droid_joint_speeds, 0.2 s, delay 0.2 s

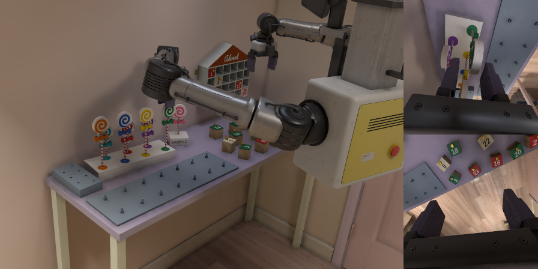R joints 113 20 -94 84 -69 96 -116, 544 -59 348, 0 0 -100, 0 -100 0, 94. L joints 109 49 -109 85 103 -86 -45, 586 337 232, 1 -1 -100, -98 -19 -1, 36. Torso joints 339. Base. Camera -728 986 764, 78 -48 -41, -50 -86 7

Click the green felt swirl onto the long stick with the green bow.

[0.00, 0.00, 0.00, 0.00, 0.00, 0.00, 0.00, 0.00, 0.17, 0.19, 0.08, 0.50, 0.03, -0.13, 0.32, 0.62, 0.000, 0.000, 0.000, 0.00]
